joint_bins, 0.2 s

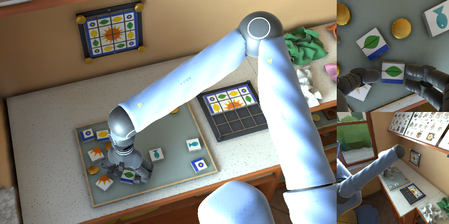R joints 116 6 -113 115 -61 15 -42, 584 131 21, 0 0 -100, -51 -86 0, 45, tips 0 -35 159, 15 33 160, -15 33 160. Torso joints 552. Base. Camera -117 233 1358, 55 -19 -81, -31 -95 1

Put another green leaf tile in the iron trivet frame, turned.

127 128 127 128 128 127 128 76 128 128 128 128 128 128 128 128 128 128 128 128 128
